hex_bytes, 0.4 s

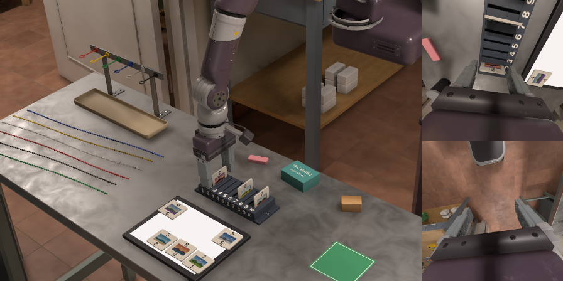R 206 758 1894, 0 100 0, -68 0 -73, 94. L -56 998 1327, 0 100 1, -68 1 -73, 66. Camera 1043, -4 56 83, 100 7 0

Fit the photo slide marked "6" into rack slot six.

7FB8008028008008000009FE8007DE8008008004D6
